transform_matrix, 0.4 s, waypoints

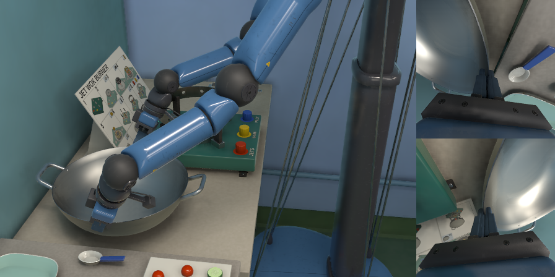R 572 133 99, 42 27 -86, -1 96 29, 4. L 585 481 97, 40 -29 -87, 6 95 -29, 7. Base. Camera 223 1411 866, 9 -87 -49, -100 -9 -2
right matrix: -0.905 -0.006 0.425 0.572 0.120 0.955 0.269 0.133 -0.407 0.295 -0.864 0.099; gripper: 0.004
left matrix: -0.915 0.064 0.397 0.585 -0.059 0.955 -0.291 0.481 -0.398 -0.290 -0.870 0.097; gripper: 0.007
base: 0.000 0.000 0.000

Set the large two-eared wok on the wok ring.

right matrix: -0.906 -0.001 0.423 0.567 0.123 0.957 0.264 0.122 -0.405 0.291 -0.867 0.232; gripper: 0.000
left matrix: -0.915 0.070 0.397 0.580 -0.054 0.955 -0.293 0.472 -0.399 -0.290 -0.870 0.231; gripper: 0.001
